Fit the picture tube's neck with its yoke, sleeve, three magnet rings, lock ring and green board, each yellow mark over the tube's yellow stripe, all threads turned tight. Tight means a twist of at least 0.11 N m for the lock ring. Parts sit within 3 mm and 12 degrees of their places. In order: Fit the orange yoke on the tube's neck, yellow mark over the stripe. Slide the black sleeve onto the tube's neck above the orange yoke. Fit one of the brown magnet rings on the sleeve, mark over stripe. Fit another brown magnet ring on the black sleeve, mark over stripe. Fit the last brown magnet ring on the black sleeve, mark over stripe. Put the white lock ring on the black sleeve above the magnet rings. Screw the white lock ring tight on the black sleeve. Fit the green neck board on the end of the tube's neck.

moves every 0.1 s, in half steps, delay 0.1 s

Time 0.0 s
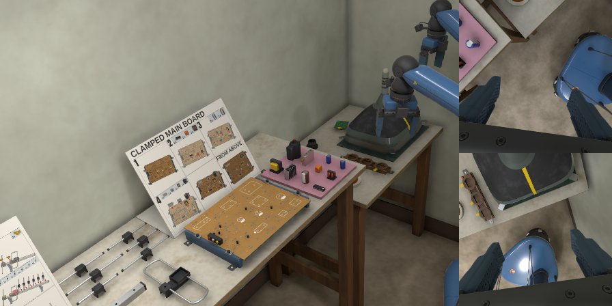C531 R669705711492600503580505560094e705672640 L606711607493599508599508492094e661670543

hold
B501500500
B505501501
B510502503
B516502504
B521503505
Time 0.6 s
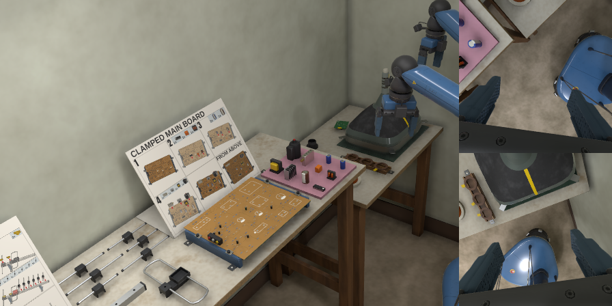C531 R666705711491600503580505560094e700672641 L604711607493599508599508492094e657670543

B525504506
B528504507
B531504508
B533505509
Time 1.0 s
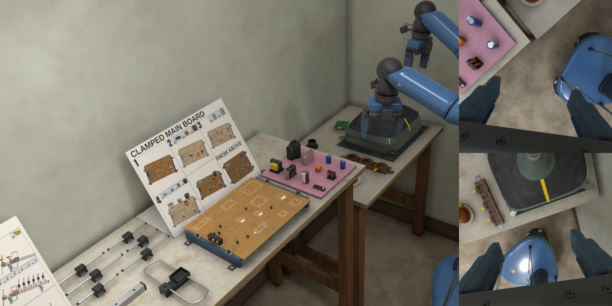C531 R651705713492600503579505562094e687672643 L591711607493599508600508494094e646670544

B535506509
B536506509
B537505510
B537505510
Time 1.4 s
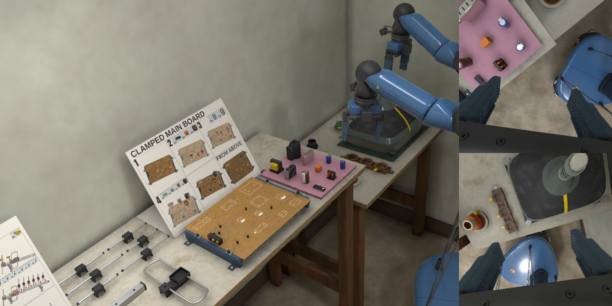C531 R634705713491600503577505564094e673672644 L577711606493599508600508497094e634670545

B536505509
B535506509
B533505509
B530505508
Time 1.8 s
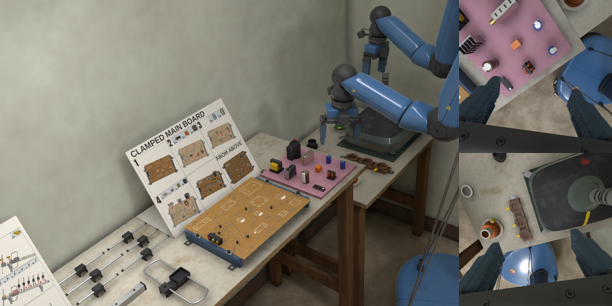C531 R613706714492600502575505566094e655672646 L559711605493599508600507500094e619670545

B526504507
B522503506
B518502504
B513502503
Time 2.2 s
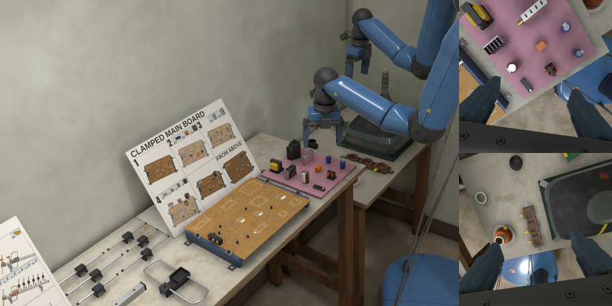C531 R598705714492600502574505568094e641672647 L546711604493599508600507502094e607670545

B509501502
hold
hold
hold
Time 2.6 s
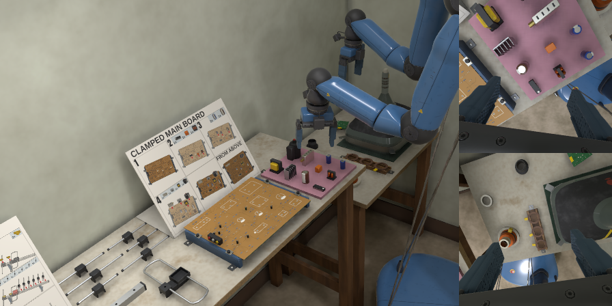C531 R593706714492600502573505568094e637672647 L542711604492599507600507502094e603670546

R501512494502488502500 L495498481500494500500
R496528488503472504500 L483498458500488502500
R494538485505454505500 L476500435502484502500
R496540484509438507500 L473500419502480502500
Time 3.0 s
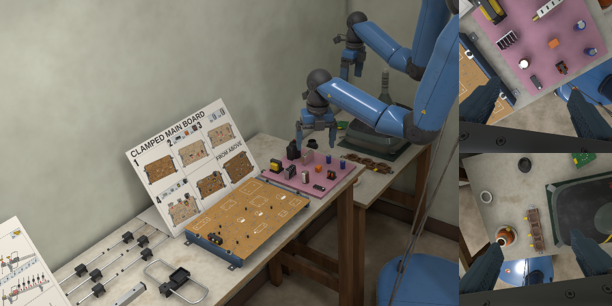C531 R593710712489599502562505578094e639672644 L540711598491599507599508508094e605671542

R495540483511426508500 L476500409500476502500
R497538482511422508500 L481498406500474502500
R497540482513422508500 L487496405501474504500
R497540482514422510500 L494496406501474504500
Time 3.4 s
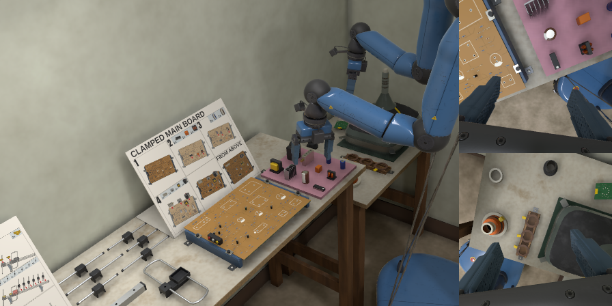C531 R592718709483599502518501598094e641673640 L535711580489599507597509524094e609672536

R497538482516422510500 L497494405500472502500
R497536482518422509500 L503494404500472502500
R497536482518422511500 L509492403501472504500
R499538482518422511500 L516492404499472504500
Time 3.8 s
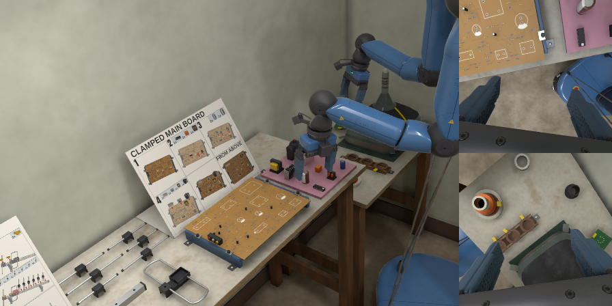C531 R591727705474596501453486587094e645673633 L535710556485599506588511546094e619673530

R499536482520422511500 L522490408499472504500
R499536480520424511474 L528488409498470502500
R499536478522424513500 L533486414498470502500
R497536478523424515500 L536486422498472502500
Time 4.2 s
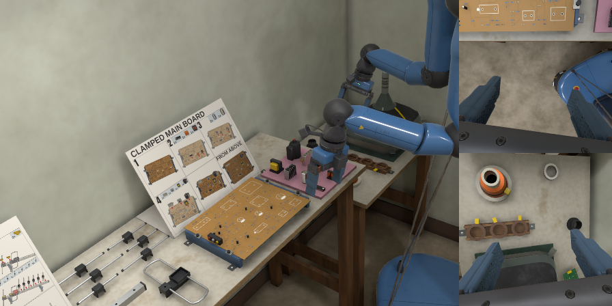C531 R591735701467594498418472551094e646673631 L539707538482598503577512563094e626673529

R498536476524424514500 L531490439498478502500
R500536476524424514500 L524492458498484502500
R500536474524426514500 L513496478
R500536474527426516500 L503498493500496500500
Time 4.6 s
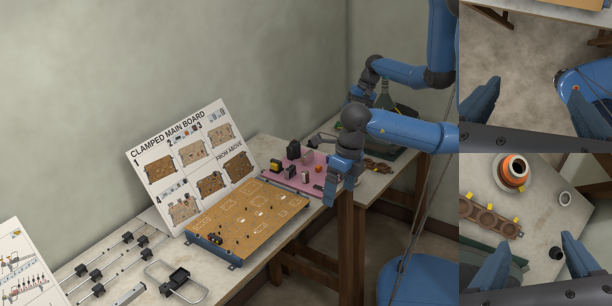C531 R590744695458590492411457485068e647673629 L547705523480598499564514575094e634672530

R501536469527426518500
R501534469529428520500
R503532467530428522500
R503532465530428522500
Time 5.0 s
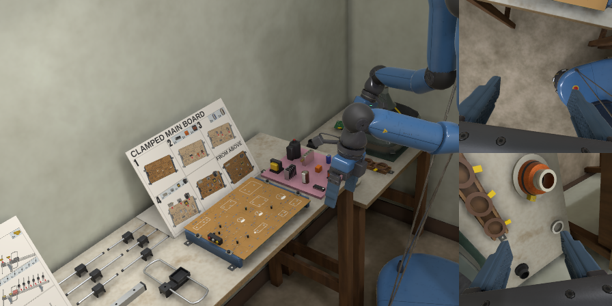C531 R590752688452586486441456432068e647673627 L546705523480598499563514576094e634672530

R503534465530430524500
R505534467532430523500
R505534467532430525500
R503534465530432526500
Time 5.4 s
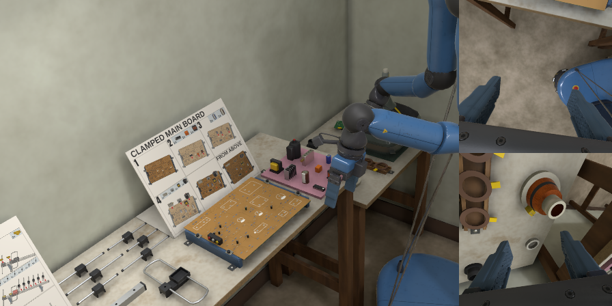C531 R591759681447582479486467407068e647673628 L547705523480598499564514576094e634672530

R503534467530436526500
R503532469528442526500
R502524475521456521500
R502516486516472514500
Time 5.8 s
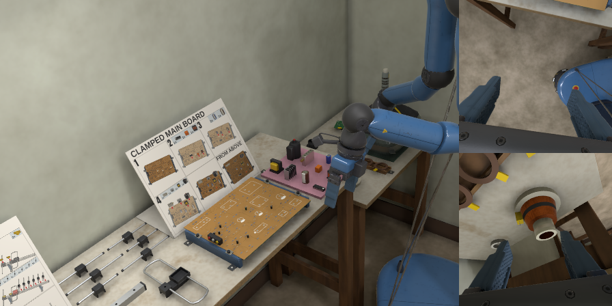C531 R592767673443576469541493409068e645673632 L547705523480598499564514576094e634672530

R501508494509486507500
hold
hold
hold
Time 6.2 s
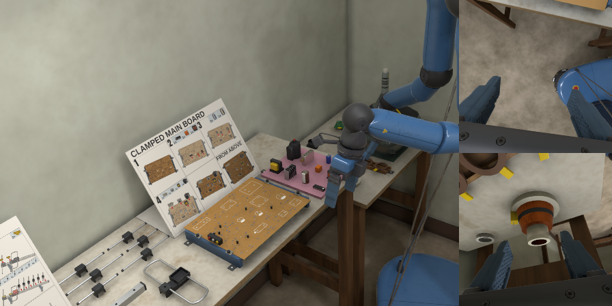C531 R592768672443575468549501413068e645673632 L547705523480598499564514576094e634672530

R491506493
R480514487
R471520480500498500500
R466524477
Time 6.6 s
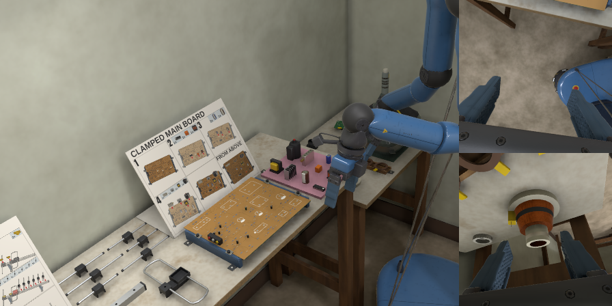C531 R589771670443575468549500413068e645673633 L547705523480598499564514576094e634672530

R462526478
R464524479
R473518484
R482512489
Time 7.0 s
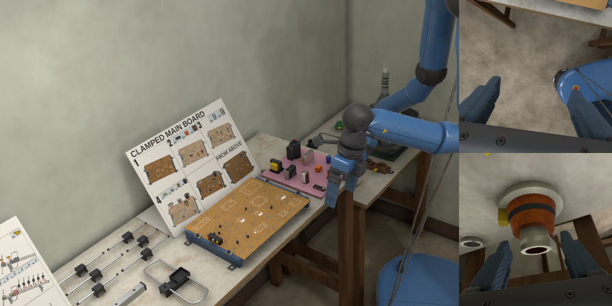C531 R580777665443576467550500413068e642673638 L546705523480598499564514576094e634672530

R489506494
R493502497
hold
hold
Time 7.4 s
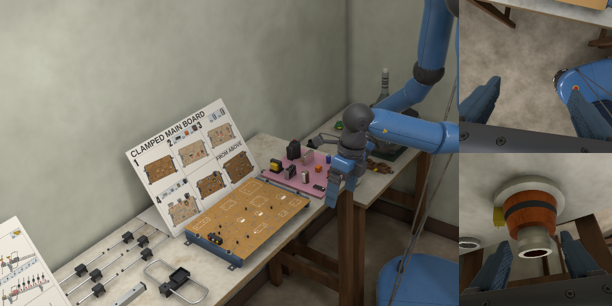C531 R579778664443575468550501413068e641673639 L547705523480598499564514576094e634672530

R500500500498500500466
hold
hold
hold
hold
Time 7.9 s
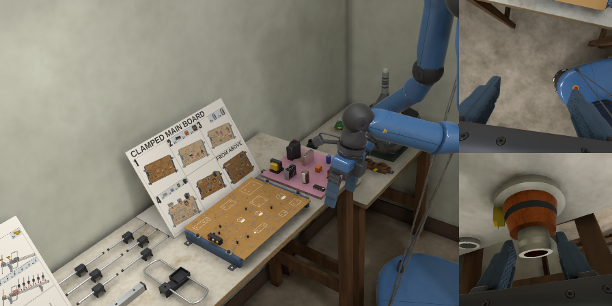C531 R579778664443575467550500413049e641673640 L547705523480598499564514576094e634672530

hold
hold
hold
R500478502500500500490
R501454508502502500500
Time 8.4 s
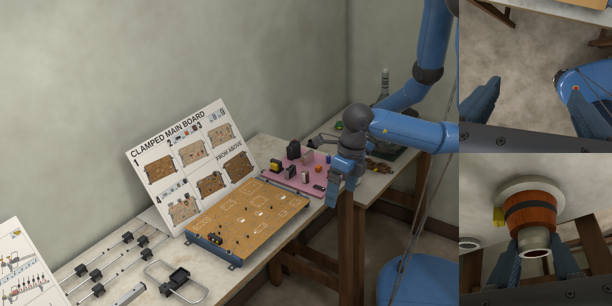C531 R579776664443575467550500413041e642673638 L546705523480598499564514576094e634672530

R501428530500508500500
R502408554500518502500
R502404579500530502500
R500410593500540502500
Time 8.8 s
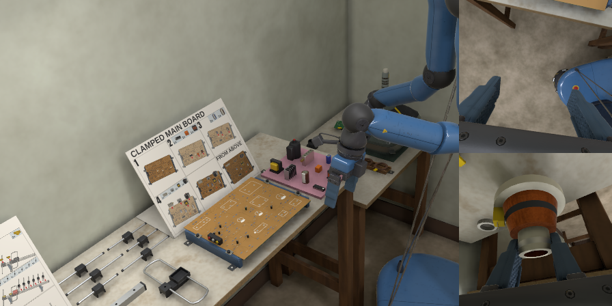C531 R579758675439576476537500407041e647673629 L547705523480598499564514576094e634672530

R500420603500550502500
R500430607500556500500
R503442601498558500500
R507450596500558502500
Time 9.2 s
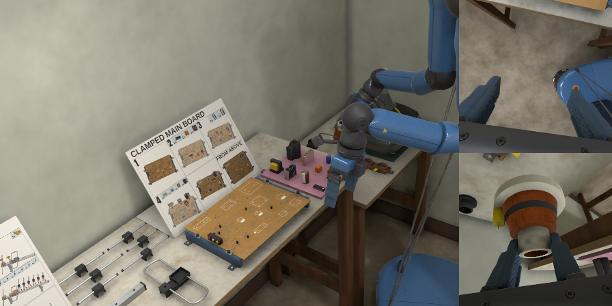C531 R580744695435576498503500400041e648673627 L546705523480598499564514576094e634672530

R512454589500558502500
R515456585500558502500
R520458580500558500500
R523458573500558500500
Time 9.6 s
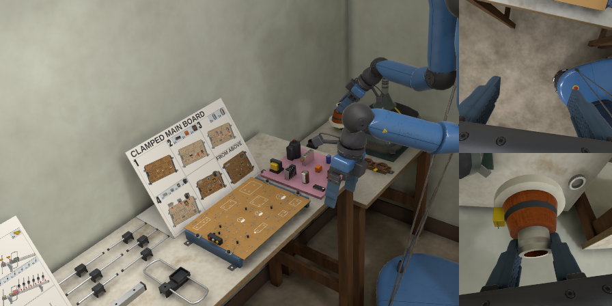C531 R583735715440575526460500408041e647673627 L547705523480598499564514576094e634672530

R526456565502558500500
R531454558502558500500
R534454551500558502500
R536452547500556502500
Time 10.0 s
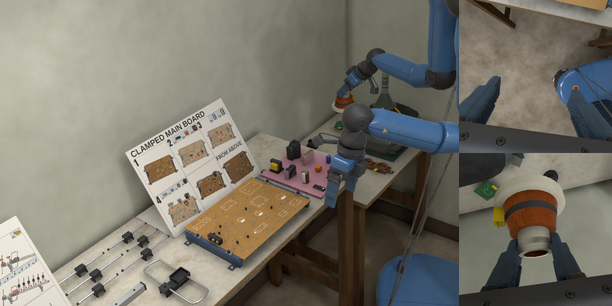C531 R589725729457575550424500435041e648673627 L546705523480598499564514576094e634672530

R537452541500556500500
R536454537500558500500
R536454535502558500500
R535454533502558500500
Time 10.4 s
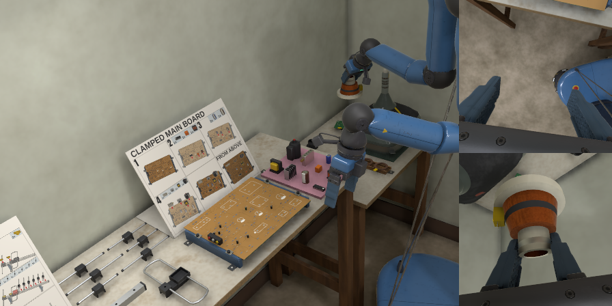C531 R597715738482575563404500473041e647673630 L547705523480598499564514576094e634672530

R535454531500558502500
R535456527500558502500
R530460526500556500500
R526464522500550500500
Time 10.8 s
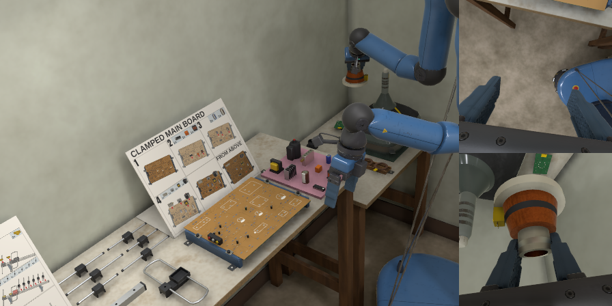C531 R606705745514575565402500522041e640673641 L547705523480598499564514576094e634672530

R521472517500538500500
R514480510500524500500
R507488503500512500500
R502494500
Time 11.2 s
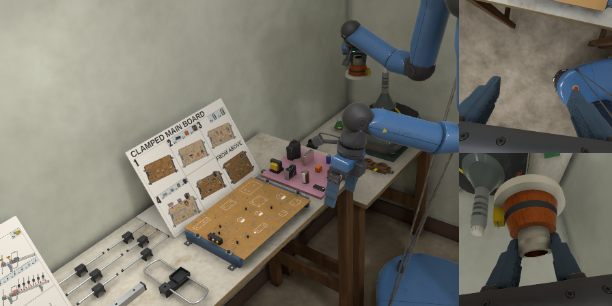C531 R609701748527575560409499542041e636672647 L546705524480598499564514576094e634672530

hold
hold
R510480498
R526464496
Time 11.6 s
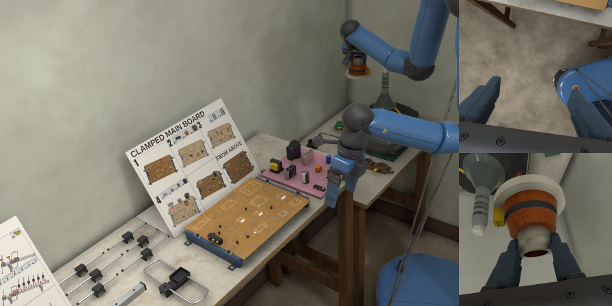C531 R610699748527575560409500542041e636672647 L546705523480598499564514576094e634672530

R548456495
R566456492
R578464492500502500500
R584478491
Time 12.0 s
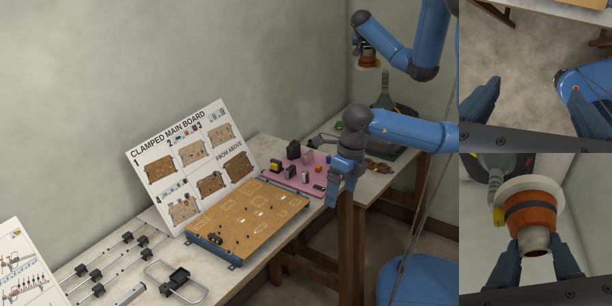C531 R621691747527575560409499542041e639672645 L546705523480598499564514576094e634672530

R576496492
R562512492
R538528494
R514536498
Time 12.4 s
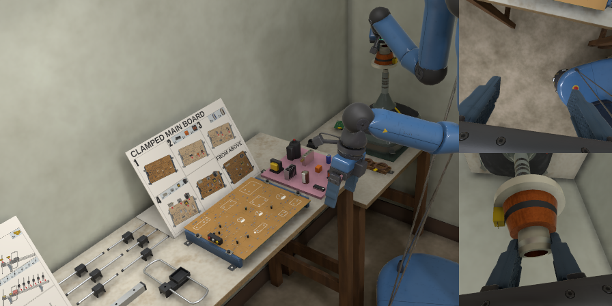C531 R636692745527575560409499542041e643673639 L547705523480598499564514576094e634672530

R502540498
R500542498
R498548498
R500556498
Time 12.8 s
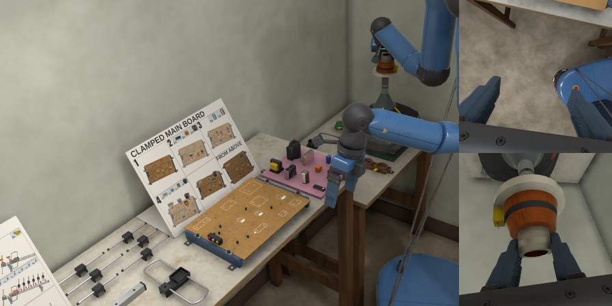C531 R637702745528575560409500542041e644673635 L546705523480598499564514576094e634672530

R500568498
R500576498
R500580498
R500578498
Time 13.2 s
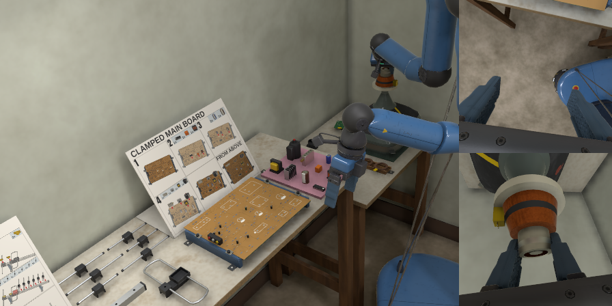C531 R637721745528575560409500542041e644673634 L547705523480598499564514576094e634672530

R500570500
R500562500
R500544498
R500526498
